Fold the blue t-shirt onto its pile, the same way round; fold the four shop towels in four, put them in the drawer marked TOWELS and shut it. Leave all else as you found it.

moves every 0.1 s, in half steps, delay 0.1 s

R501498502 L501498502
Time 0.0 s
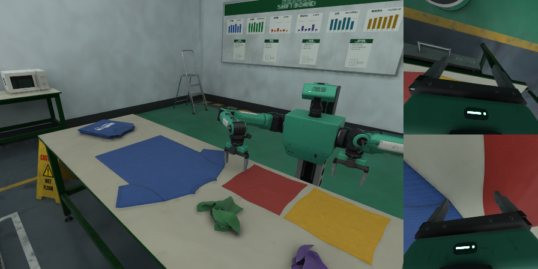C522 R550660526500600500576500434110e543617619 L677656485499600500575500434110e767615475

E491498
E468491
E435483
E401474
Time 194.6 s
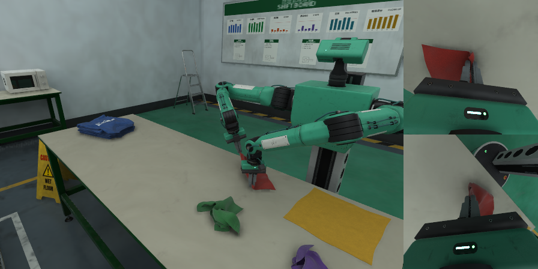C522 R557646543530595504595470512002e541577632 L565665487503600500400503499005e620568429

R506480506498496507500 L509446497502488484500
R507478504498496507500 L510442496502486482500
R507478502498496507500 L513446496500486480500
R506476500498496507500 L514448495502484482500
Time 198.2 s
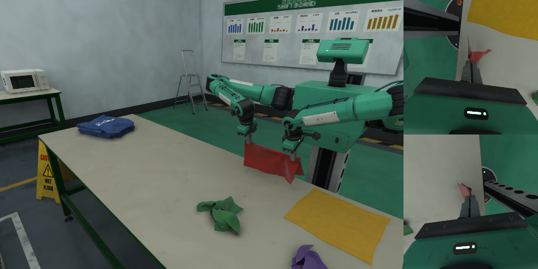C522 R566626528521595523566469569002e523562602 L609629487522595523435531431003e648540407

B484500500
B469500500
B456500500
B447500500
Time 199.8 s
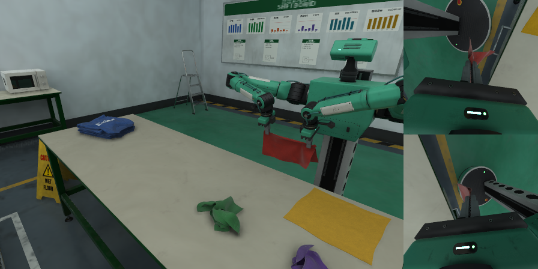C522 R600626564521595523566469569002e558562638 L643629522522595523435531431003e682540443

hold
hold
R501498499
R503498500 L503498500
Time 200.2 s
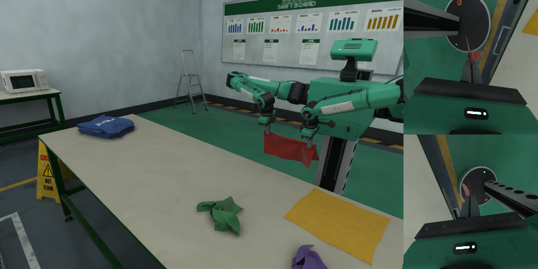C522 R601626564521595523566469569002e558562638 L644629523522595523435531431003e682540443

hold
R503500503 L504500502
R501512501 L503512500
R500526500501500499500 L501528499501500499500
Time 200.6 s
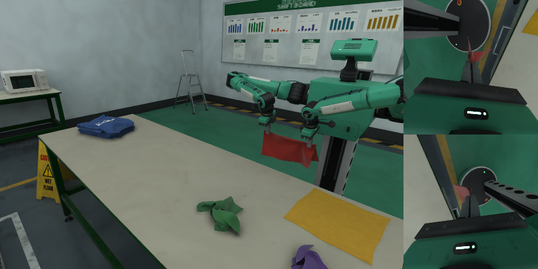C522 R601628564521595523566469569002e558562638 L644631523522595523434531431003e682541443

R499540499 L500542497
R497552497503500497500 L499552496501500499500
R497554497 L497554494503500497500e484536498
R494550494501500499500 L495552491
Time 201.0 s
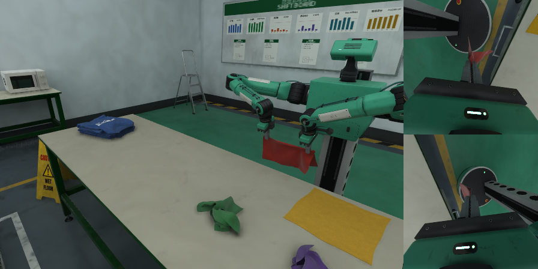C522 R600638563523594524565466568002e556566635 L643641522523594524435534432003e679548442

R492544491501500499500 L495546489501500499500
R490540490503500497500e491506476 L495540489503500497500
R488534487506500497500e489500466 L489536486506500497500
R485530484507500496500 L485532481507500496500
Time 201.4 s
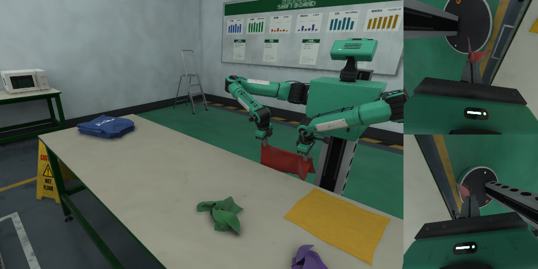C522 R597647561526593527564462567002e554567630 L640651519526593527436538433003e677555441

R479526475507500493500 L478526474507500493500
R472522471509500492500 L472522468509500492500
R468518467509500492500 L470518465509500492500
R467516465509500492500 L468516464509500492500e499536496
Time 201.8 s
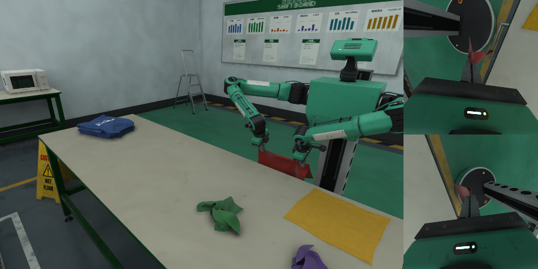C522 R592652555531589532562455565002e552569621 L635655514531589532438545435003e678565439

R470516465507500493500 L468514464509500492500e497528500
R468516467509500495500e493506446 L470512465507500493500e497530500
R468512467509500495500 L471510467507500493500e497532500
R470510465507500493500 L470508465507500493500
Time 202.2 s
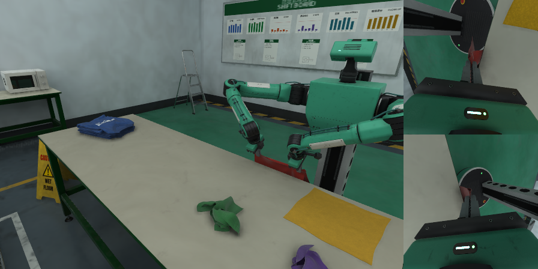C522 R584656547537585538559447561002e551570611 L627658505536585538441553439003e677571439

R471512467507500493500 L470510465507500493500
R468510467507500493500 L468506467507500493500
R467510465506500494500e498508449 L470506465506500494500
R468508467506498497500e501504449 L468506464504500496500
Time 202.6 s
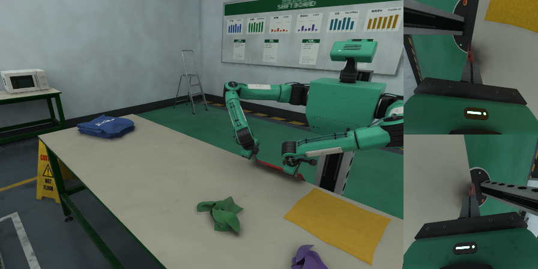C522 R576658539541581542556441558002e550573602 L620660498540581543444559441003e675577440

R467508465504498499500e501510452 L467506465503500497500
R468508467503500497500e502516453 L470508465504500496500
R468504464503500497500 L465502464503500497500
R470506465504500499500 L470508465503500497500
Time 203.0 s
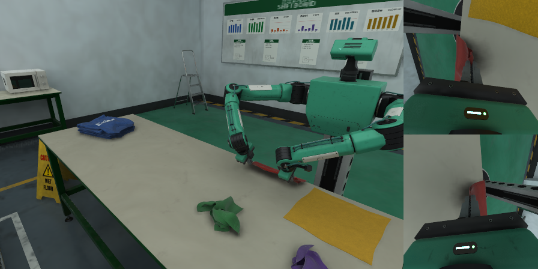C522 R570660533543579544555439557002e551575592 L613662491542579545446561443003e672581443

R468504464504500496500 L468504464503500497500
R467506465504500496500 L470504465504500496500
R467508465503500497500 L468506467504500496500e468526536
R470510465504500499500 L468506467503500497500e468524539
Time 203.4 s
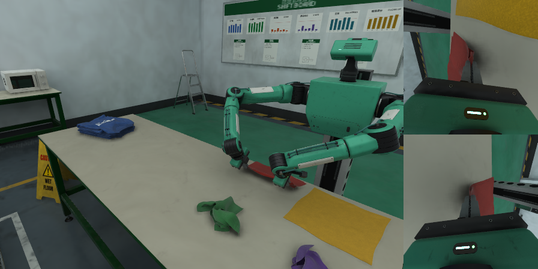C522 R562661525545576546553435555002e552579582 L606663483545576547448565445003e667586449

R472510468504500499500 L472506468501500499500e468524539
R477508473 L477506473501500499500
R481506480501500499500 L482504478501500499500
R486504486 L488502487501500499500
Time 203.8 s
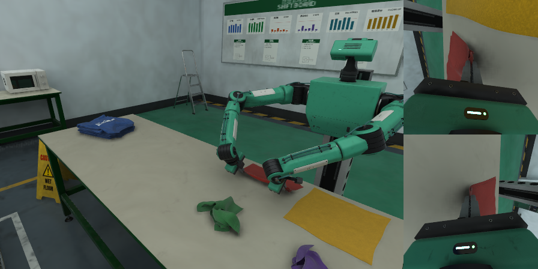C522 R556664518547574548552433553002e554582574 L600664477546574548449567446003e662590456

L496502493
R501498499
hold
hold
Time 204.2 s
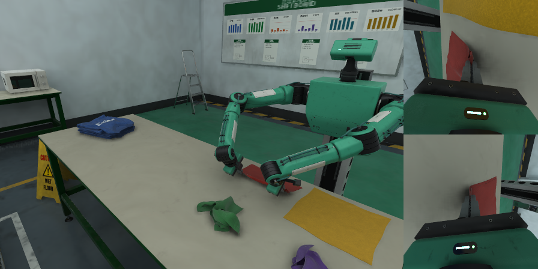C522 R556664518546575548552433554002e555583572 L599665476546574548449567446003e661591457

hold
hold
hold
L504496502
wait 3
R503496500500498500510 L506496500500500500510
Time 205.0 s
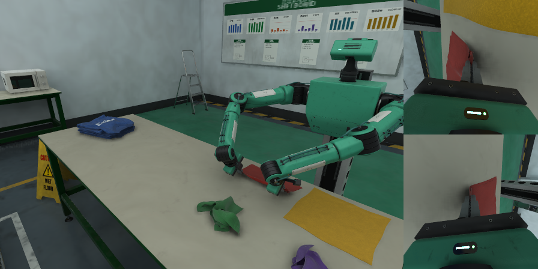C522 R556664518546575548552433554002e555583572 L599665476546574548449567446003e661591457

R501494501 L504494499500500500509
R501492499e503498486 L503492500
R501492499500500500506e503498486 L503492500500500500506
R501492499 L503494500
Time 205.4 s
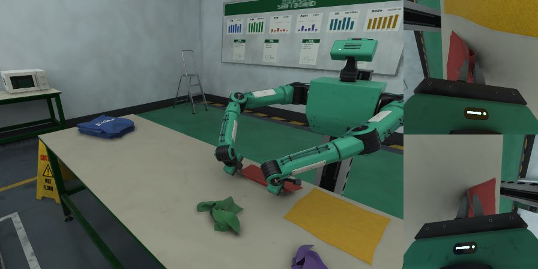C522 R555663517546574548551433554018e555582572 L599664476546574548449567446018e661591457

R501492499 L503494500
R496492493 L497494494500502503500
R489492486497500503505 L489490486498500504505
R482488478496500504500 L482486478496500504500
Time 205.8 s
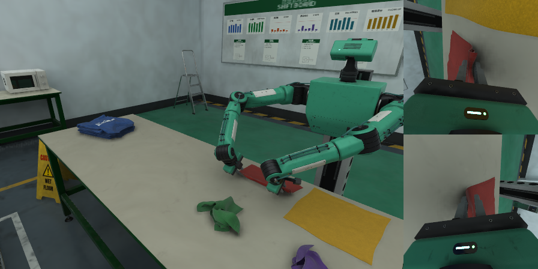C522 R554662516546575548551433554023e555582571 L598663475546575548448566446023e660591458

R478482477496500507503 L481484477494500506503
R483478483493500510500 L486480483491500508500
R493474490488500511503 L493474490488500511504
R499468496486500514500e491466522 L500468494486500514500e512456472
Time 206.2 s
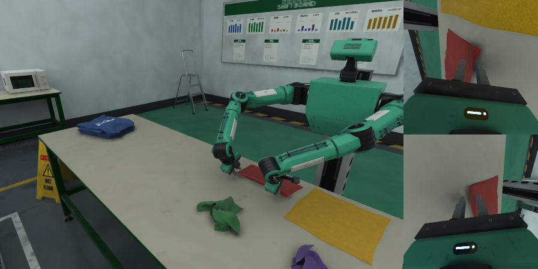C522 R550659512542579544555439557029e555579571 L594660470542579544445561443030e660587458

R499464496484500515503 L502466496484500515500e516448471
R499462496484500515500 L502464496484500515500e519448474
R500464497487500512500 L500464497487500512504
R500470497490500510500 L500468497490500510500
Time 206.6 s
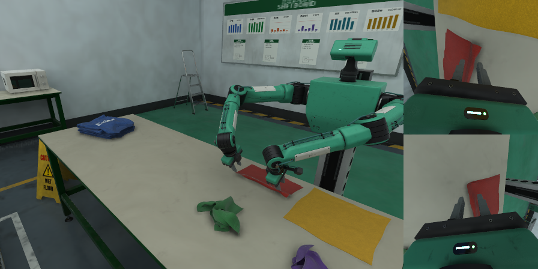C522 R549651511532588534561453564032e553571578 L593652470532588533439547436034e664575451

R500476497493500507500 L501476499494500508500
R503486500496500504500 L501488499
R503494500 L503494500499500501500
hold
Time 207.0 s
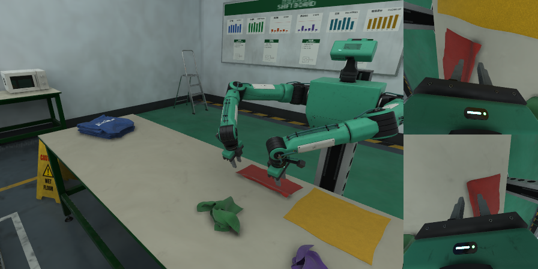C522 R549648511529591531563458566032e553569581 L593649469529591531437542435034e666572450

hold
R517496489499500501500 L517496486499500501500
R533494474496502504503 L535494472496500504500
R552490459494502508500e506490472 L552492456494500508500e548474454
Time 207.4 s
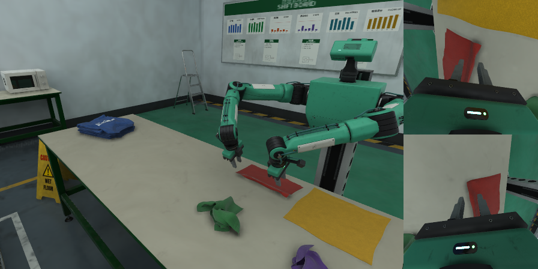C522 R551648509529591530563459566033e553569580 L595648468529591530437541434034e669570446

R565490449493500510500e511486465 L563492445493500510503e559470446
R571492444491500508500e512490461 L569490439491500508500e566470448
R571494444491502508500e512496461 L571494441491500508500e570472452
R569494445490502510500e514494459 L569494442490502510500
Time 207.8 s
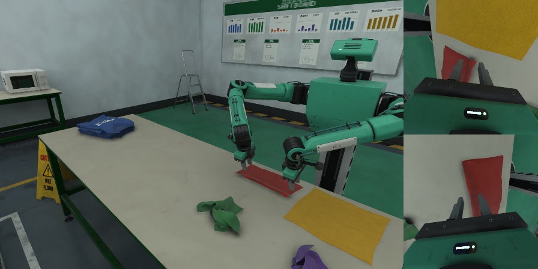C522 R564647498523594524566467568035e555566573 L608647456523594524434533432037e684562434

R569496445490500510503e517494454 L571496441490502510500
R570496446490500510500e518496452 L571496441491500508500
R570498446490500510500e519496454 L571498441491500508500
R572498445490502510500e524494447 L571498441490502510500
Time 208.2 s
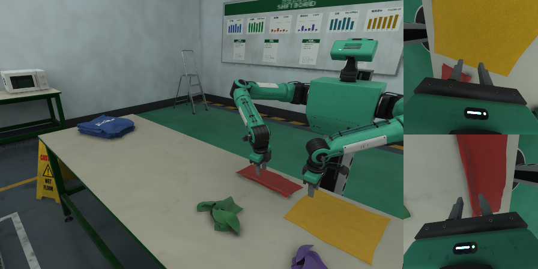C522 R581646485515597517568478569038e559563564 L624647442515597517432522431037e701557426

R573500446490502510500e527496444 L575500439490502510500
R576502444489502508500e530500441 L578502437490500510500
R578504442489500508500e535500436 L579504438491500508500
R579506444490500510500e538504436 L578506439490502507500
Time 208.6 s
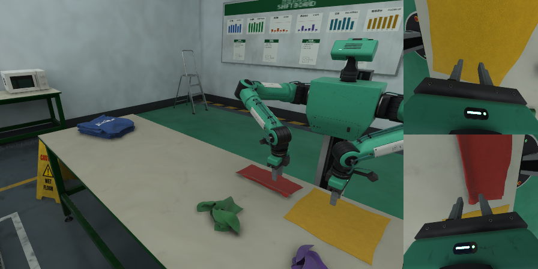C522 R597647472508599509570488570038e565562552 L641648429508599509430512430037e720554420

R573508446490502510500e541502439 L575506442489502508503e587516484
R566510453490502510500e538502447 L566508448490500510500
R557512459490500510500e536504451 L559514455490500510500e574528490
R547524468491500505500e532514458 L546526464e560544490
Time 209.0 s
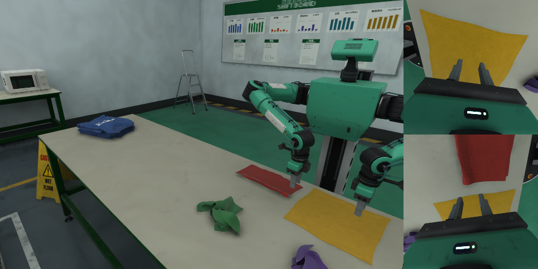C522 R611649462501600502571498570038e573562540 L655650417501600502429502430040e739557418

R533536480 L533536477497502503500e533540494
R520542486 L522540485
R511536492499500501500 L511536492497500500500
R507520499 L507522499
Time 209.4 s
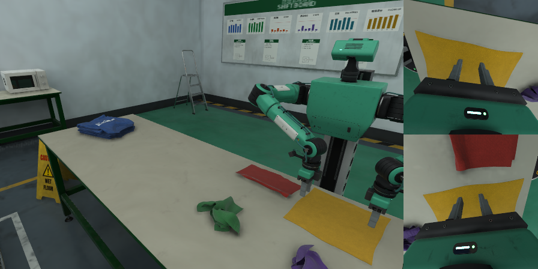C522 R616657458500600501572499570038e577567534 L660657413500600501428500431040e744564417

hold
hold
hold
hold
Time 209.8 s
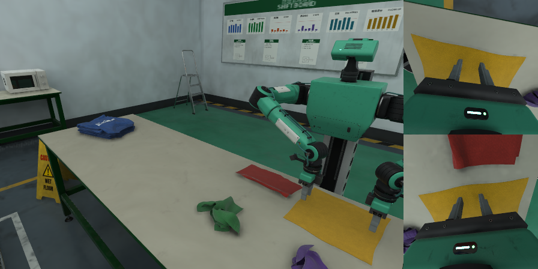C522 R617659458500600500572500570038e578567534 L661659413500600500428500430040e744564417

hold
R498498504 L497498503
R497498506 L496496504
hold
hold
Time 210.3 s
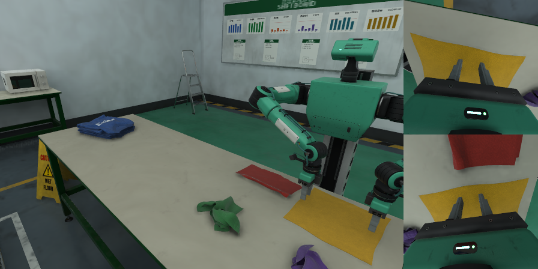C522 R616659458500600500572500570038e577567534 L660659413500600500428500430040e744564417

hold
R500502503 L501502501
R500508503500500500503 L501508501
R500514503 L500514500
R500520503 L501518499
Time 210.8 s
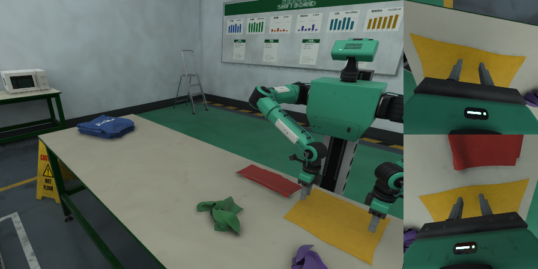C522 R616660458500600500572500570041e577568534 L660661413500600500428500430040e743565416

R501522504 L503520500
R501520504500502500500 L503520500
R501518501 L501518499500502500500
R501516501e504510496 L501516499
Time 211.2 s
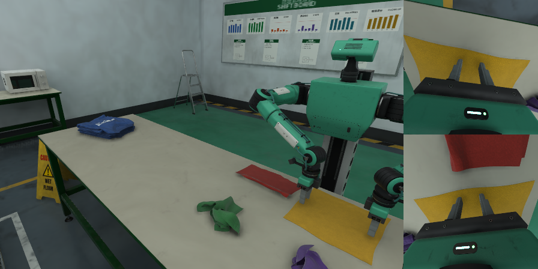C522 R616665458500600501572500569041e578572533 L661665412500600500428500430040e743568416

R501512501e506504494 L501512501
R500506503e503504497 L501506501
R500504503 L501502501
hold
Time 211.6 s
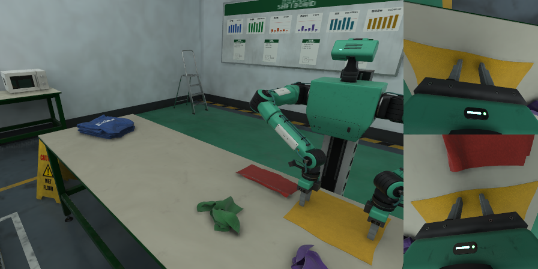C522 R617667458499600500572500569041e578572533 L661668412500600500428500431040e742568416

hold
R498504504500500500493 L500502503500500500494
hold
hold
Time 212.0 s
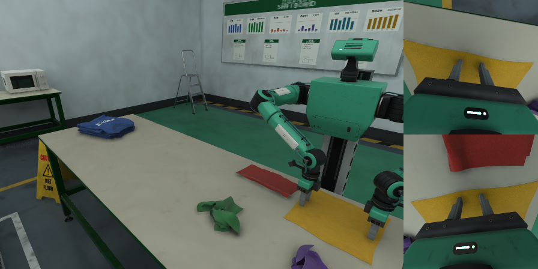C522 R617667458499600500572500569034e578572533 L661668412500600500428500431035e742569416

R500502503 L501504501
R500502503500500500494 L501504501500500500494
hold
hold
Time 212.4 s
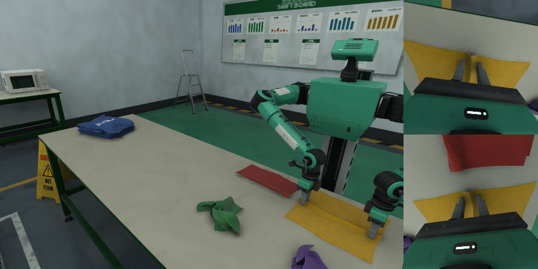C522 R617667458499600500572500569029e578572533 L661668412500600500428499431029e742569416

R498502504500500500494 L500504503501500499494
hold
hold
R500502503500500500494 L503504503500500500494
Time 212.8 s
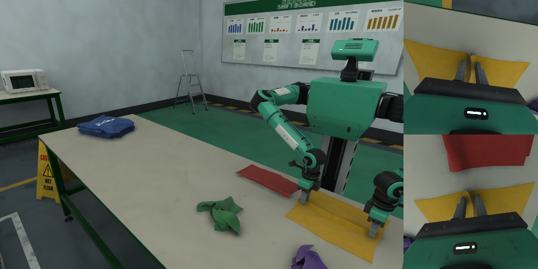C522 R617667458499600500572500569023e578572533 L661668411500600500428500431023e742569416

hold
hold
R500502503500500500494 L503504503500500500494
hold
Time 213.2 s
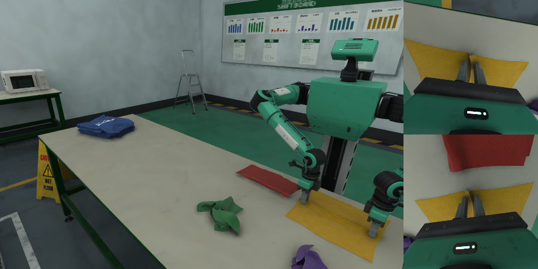C522 R617667458499600500572500569011e578572533 L661668411500600500428500431011e742569416

hold
R498502504500500500496 L500504503501500499496
hold
R497502503501500499504 L503504503500500500504
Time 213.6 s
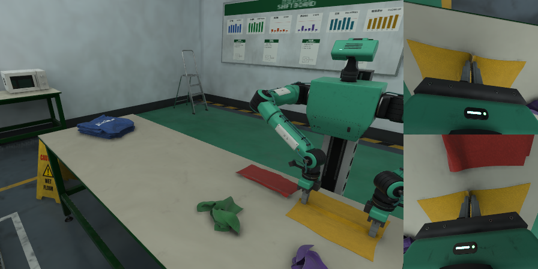C522 R617667458499600500572501569004e578572533 L661668411500600500427500431004e742569416

hold
R500502503500500500495 L501504501500498500495
hold
hold
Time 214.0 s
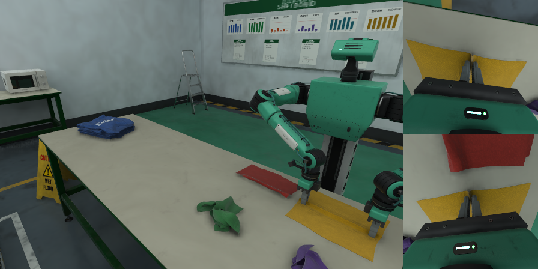C522 R617667458500600500572500569002e578572533 L661668411500600500428499431002e742569416

hold
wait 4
R498490504 L501488504501500499500
R498474504502500496500 L503470506503500497500
R503452506503500494500 L503448506504500496500e503474503
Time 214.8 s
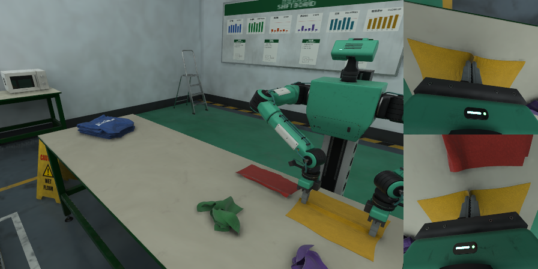C522 R617665458501600501572499569002e578571533 L661665412501600501428501431002e743568416

R505438509504500496500 L505434509504500496500
R508432511504500496500e498468504 L508430511504500493500
R510432513506500494500e497466508 L512430513504500493500
R514432517507500493500e497470508 L517432517507500493500
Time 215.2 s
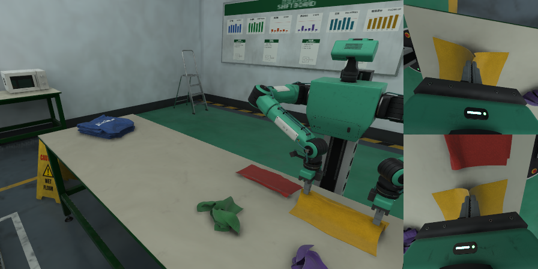C522 R618649460505600505572493569002e576564536 L663649414505600505428507431002e746561417

R521434525507500493500e497474508 L522432523507500493500
R525434529507500493500e495470513 L528432529506500492500
R529440533507498493500 L533440535506500492500
R532452536507498493500 L533452538507500493500
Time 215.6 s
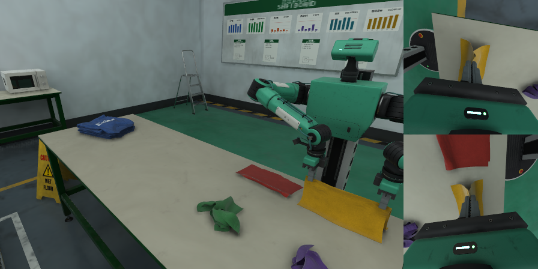C522 R624636466510599510571486569002e575557539 L669636420509599510429513431002e751555419

R533464540507500493500 L535462539507498493500
R536472543506500494500 L539472543504498493500
R540476548506498494500e496488510 L544476549504498493500
R544478552506498494500e496486510 L548478553504498493500e532494508
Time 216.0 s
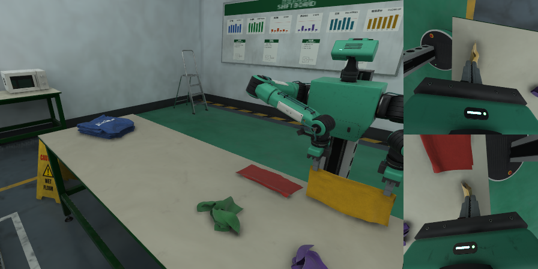C522 R631631474513598513570481569002e574554542 L676631428513598513430518431002e759554420

R547480555506500494500e496490510 L550480555506500494500e532494508
R547486555506498494500e496494507 L551486556507500493500e532498508
R545490556507498493500e497498506 L551490556507498493500
R545496556507498493500e497498506 L551496556504498493500
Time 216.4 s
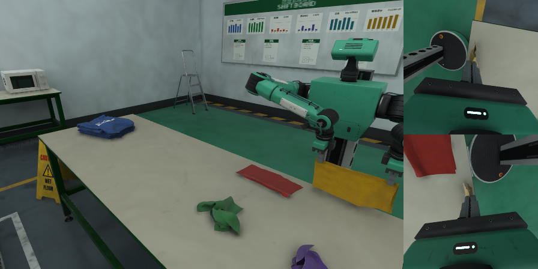C522 R642628486517597518568475569002e573551544 L688628441517597518432525431002e767554422

R547500558506498494500 L551500559504498493500
R548506559506498494500 L552506561504498493500
R548512559506498494500 L554512559506498494500
R543518553506498494500 L548520553506500494500e525514506
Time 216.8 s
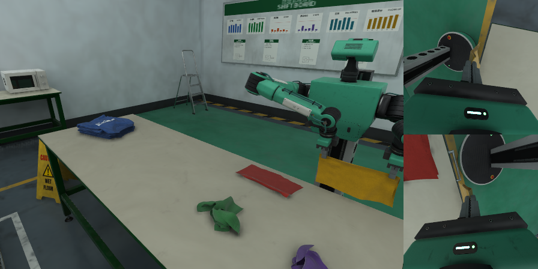C522 R653630498521595522566470569002e573552544 L699630453520595522434530431002e775557424

R534526542504500496500 L539526543506500494500e514510503
R523540530504500496500 L526540530503498494500e503520497
R514552520504500496500 L515554519503498494500e495536491
R508562511504500496500 L510564510504500496500e487538490
